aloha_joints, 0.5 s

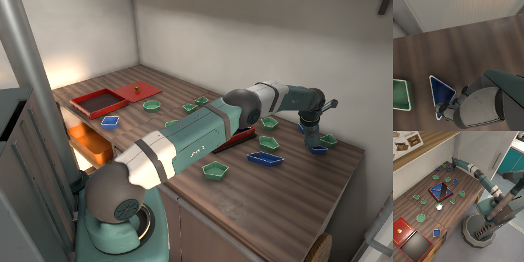R joints -18 70 38 56 133, 794 257 54, 45 61 -65, -16 -67 -73, 0, tips 41 41 122, 21 47 121, 5 41 64. Torso joints 543. Base. Camera 97 -377 640, 27 79 -56, 95 -32 1
[-0.319, 1.219, 0.665, 0.978, 2.325, 0.00, 0.041, 0.041, 0.122, 0.021, 0.047, 0.121, 0.005, 0.041, 0.064, 0.543, 0.000, 0.000, 0.000]

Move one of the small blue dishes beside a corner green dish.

[-0.318, 1.253, 0.669, 0.939, 2.324, 0.00, 0.040, 0.041, 0.122, 0.021, 0.047, 0.121, 0.005, 0.041, 0.064, 0.543, 0.000, 0.000, 0.000]
